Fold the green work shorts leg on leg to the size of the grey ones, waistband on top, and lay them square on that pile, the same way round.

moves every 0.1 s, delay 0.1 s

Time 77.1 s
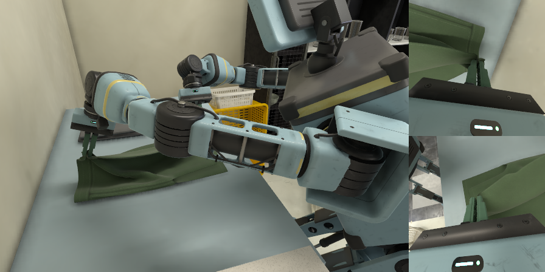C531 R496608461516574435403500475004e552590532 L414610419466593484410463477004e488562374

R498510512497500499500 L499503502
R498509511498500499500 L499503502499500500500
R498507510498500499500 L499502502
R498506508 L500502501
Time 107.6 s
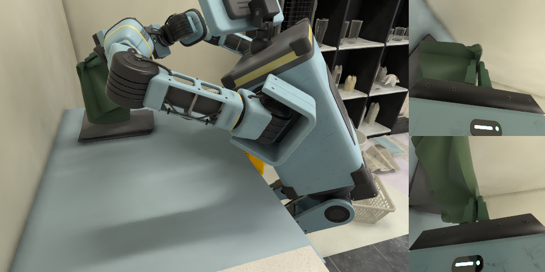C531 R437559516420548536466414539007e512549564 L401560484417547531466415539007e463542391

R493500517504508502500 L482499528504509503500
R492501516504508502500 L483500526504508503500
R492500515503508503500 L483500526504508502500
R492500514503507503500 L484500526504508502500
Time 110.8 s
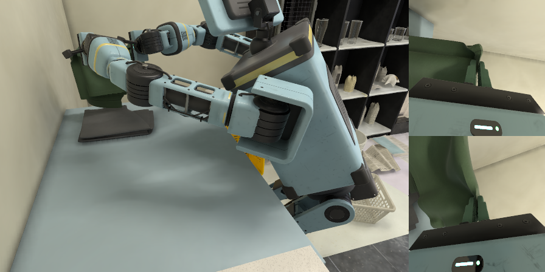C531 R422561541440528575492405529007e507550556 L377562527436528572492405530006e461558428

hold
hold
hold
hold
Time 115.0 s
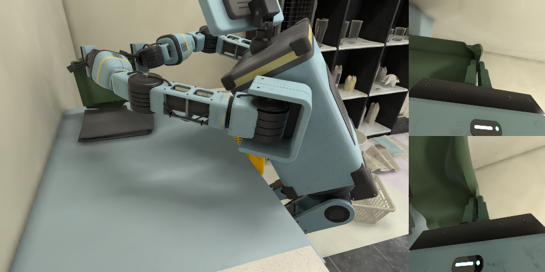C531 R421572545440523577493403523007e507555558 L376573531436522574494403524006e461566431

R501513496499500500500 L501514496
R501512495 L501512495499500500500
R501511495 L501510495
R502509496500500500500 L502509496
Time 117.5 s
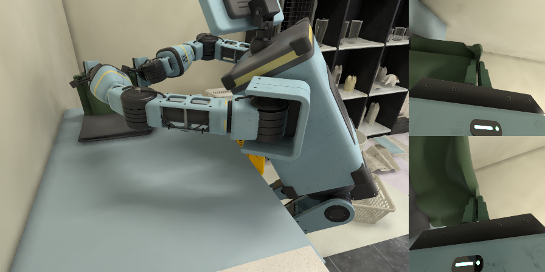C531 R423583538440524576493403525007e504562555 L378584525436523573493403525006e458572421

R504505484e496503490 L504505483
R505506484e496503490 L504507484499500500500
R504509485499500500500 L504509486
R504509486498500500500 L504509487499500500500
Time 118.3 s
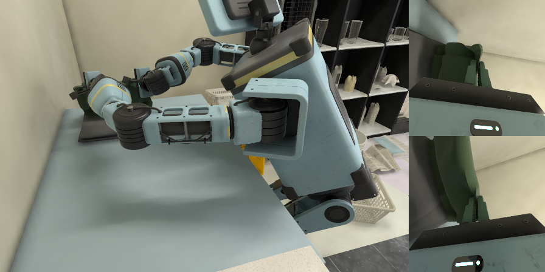C531 R426591525440526576492404527007e501566548 L381592512436526572492404528006e456578406

R501505497 L501505497
hold
hold
L500499500
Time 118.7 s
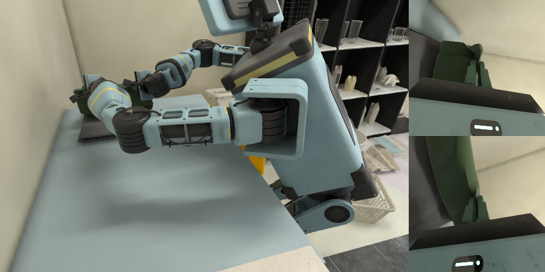C531 R426593524440527576492404528007e501567546 L382594511436526572492404528006e456580404

hold
hold
hold
hold
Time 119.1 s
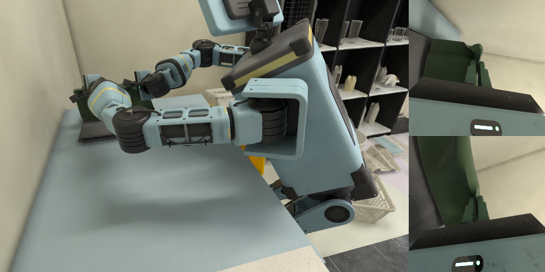C531 R426593524440527575492404528007e501567547 L382594510436526572492404528006e456580404

hold
hold
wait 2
R501504496499500500500 L501504496499500500500
R503509492 L502509492498500500500
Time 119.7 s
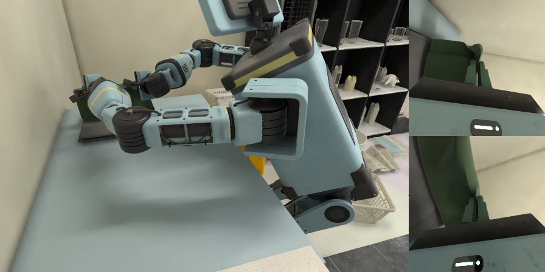C531 R426593524440527575492404528007e501567547 L382594510436526572492404528006e456580404

R503512489498500500500 L503512489498500500500
R503513488498500499500 L503513489498500499500
R504514488498501499500 L503515488498500499500
R504515487497501499500 L504516487498500500500
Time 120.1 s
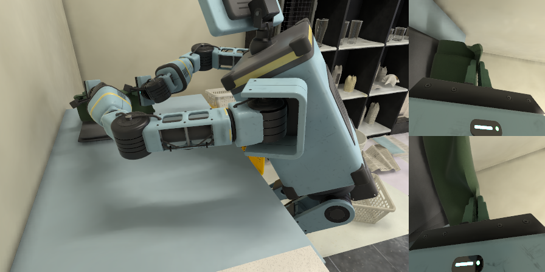C531 R428599519441530575491405531007e500570544 L383600506436529571491405531006e456582400

R504516486497500500500 L504516487497501499500
R504516486497500500500 L503516486497500499500
R504516486497500499500e499507491 L504515487497500499500
R503516487497500499500e499506491 L504516487497500499500
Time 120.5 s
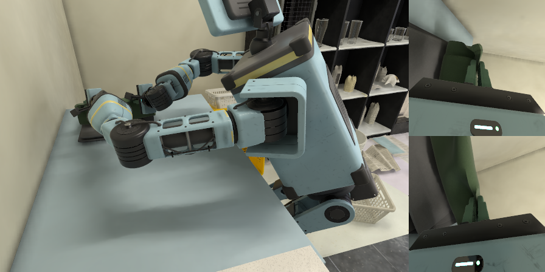C531 R429606513441534573490407535007e499575540 L385607499437533570490407535006e457584394

R503516487497500499500 L503515487497500500500
R504515488496500499500 L503516487496500499500
R503513489496500499500 L503514489496500499500
R503513489497500499500 L502512490497500499500e501496493
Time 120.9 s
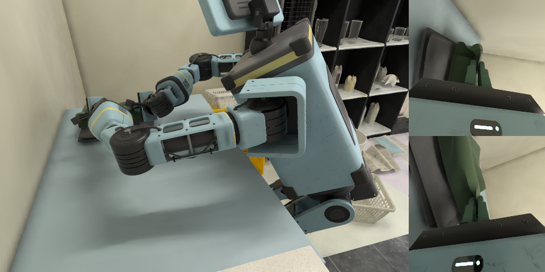C531 R430612508442538572489409539007e498579536 L386613494437537568489409539006e458586390

R503511490497500499500 L503512491497500499500e501496494
R502510492497500499500 L502509491497500499500e501499494
R502509493497500499500 L502509493497500499500e501501495
R502507494 L501507494e501500496
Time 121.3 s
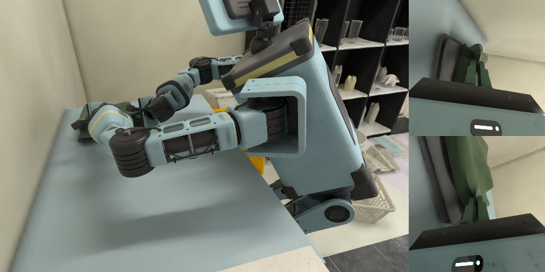C531 R432617504442542570488411543007e498582533 L387618490438541567488411544006e459585387

R501503497499500500500 L501503497499500500500e500499499
R500501499
hold
hold
R500502499499500500500 L500502499
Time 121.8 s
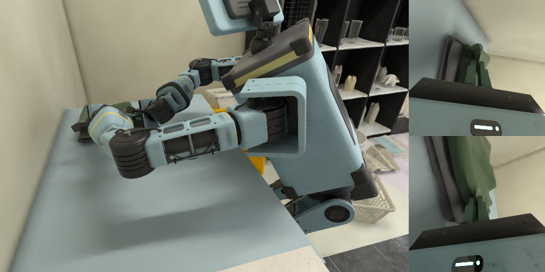C531 R432619502443544569487412545007e498583532 L387620489438542566488412545006e459585386

R501504497 L501505497499500500500
R501506496499500500500 L501507495
R501507495499500500500 L501507494498500499500
R501507494498500500500 L501507494
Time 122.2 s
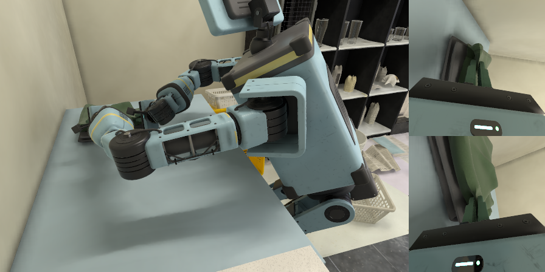C531 R432620501443545569487412546007e498584531 L388621487438543565488412546006e459586385

R501507494498500500500 L501507494498500500500
R501508495498500499500 L502508494
R502508495 L501507495499500499500
R501506496499500500500 L501507495498500499500
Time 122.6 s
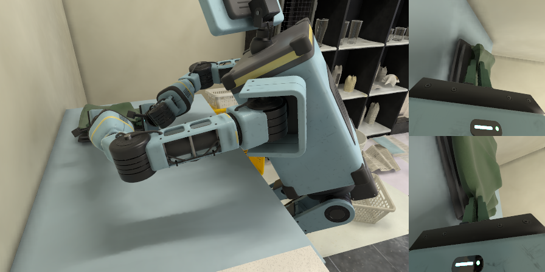C531 R433624499443547568487413548007e499586529 L388624485438545564487413548006e460586383

R501505497499500500500 L500506496
R500503498 L500504498
hold
hold
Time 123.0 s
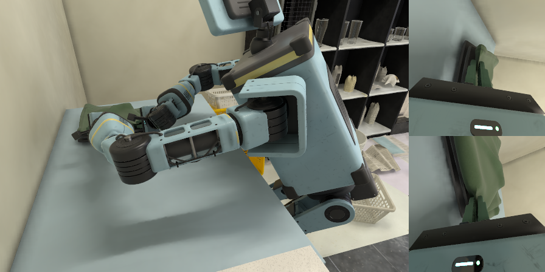C531 R433626497443547567487414549007e499588528 L389626483438546564487414549006e460586382

hold
R500500500499500500506 L500500500500500500507
R500498500499500500513 L500499501500500500513
R499497501 L500498501
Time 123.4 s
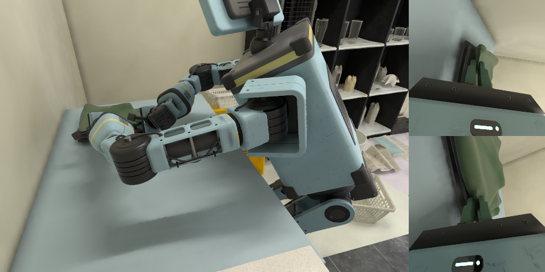C531 R433625497443548567487414550019e499588528 L389626483438546564487414549014e460587382

R499496502500500500507 L500496501499500500507
R500496501 L500496501
R500497500 L500496501
R502498497 L501498497
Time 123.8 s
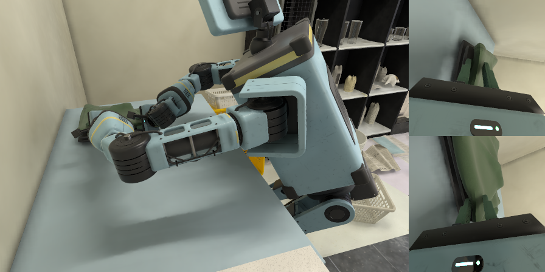C531 R433624498443548567487414550027e499587529 L389625483438547563487414550026e460586382

R503499494499500499500 L503499493499500499500
R504499491498500499500 L504500491
R505499491 L505499491498500500500
R506499490498500500500 L506499491498500500500
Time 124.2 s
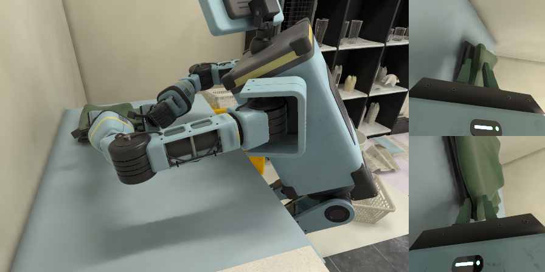C531 R435623495443549566486415551027e499587528 L390625480439548563486415551026e460584380

R506499490498500499500 L506498491498500499500
R507498491498500499500 L506498490498500499500
R507497491497500499500 L506496490498500499500
R507495491496500499500e499496498 L506495491496500499500
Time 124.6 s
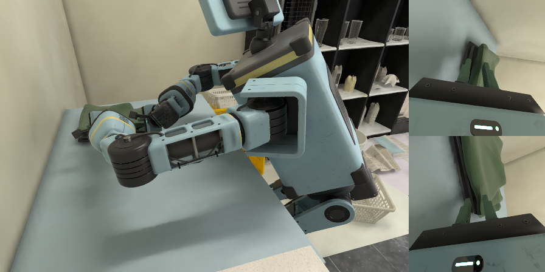C531 R437623491444552564485417554027e499587526 L393624476439550561485417554026e462583376

R507493491495500499509e499493499 L507493492494500499509
R507488491494500498500e499489502 L508489493493500498500
R507484491492500497513e498483503 L508484493492500497512
R508481494491500497500e498479508 L508481493492500497500
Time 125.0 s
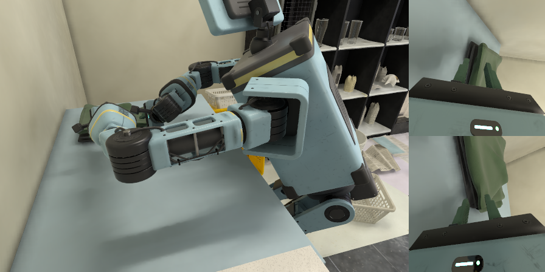C531 R441618486445559559483423561043e498584525 L396619473440557556483423561042e462578373

R508479497491500498509e498478510 L508478493492500497509e501475500
R508480500490500497500e500479515 L510479494492501497500
R508481502488500496509e501480518 L511480495493502497509
R508482506487501496500e502481522 L511482495493502496500
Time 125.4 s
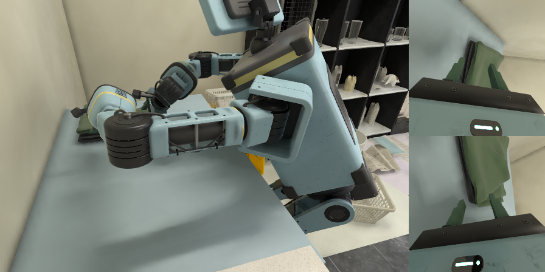C531 R444609485447569549480433572061e498575530 L400610470443566549481431570061e462567372

R508482509488501496510e504482526 L511482495494501496509
R508482513488501496500e506480528 L512481496494501497500
R507483515488501496509e508480530 L512481496494502497510
R507484517489500497500e510479531 L513483497494502496500
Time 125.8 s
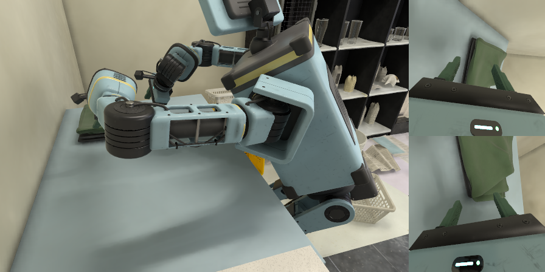C531 R448601490452580535478450584080e499566541 L405602467448573544480439577079e463561372

R507484518489500497509e512479531 L513484497495501497509e501494501
R507484520490500496500e513486530 L512483498495501497500e502488501
R506484521491501497509 L511484497495501497509
R505486521491501497500 L510485498496501498500
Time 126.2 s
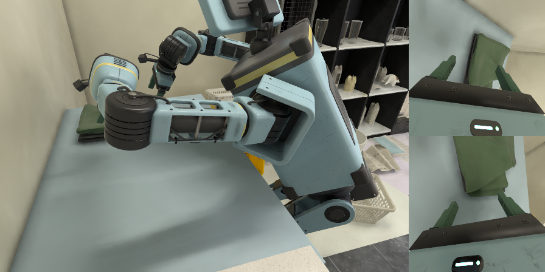C531 R451594498455587522476465591098e505558554 L411594466452579539479446582098e464556372

R505488520492500497510 L510488498496501498509
R505489519493500498500 L509488498496501498500
R504490517494500498500 L509490499497501498500
R502494510 L505494500
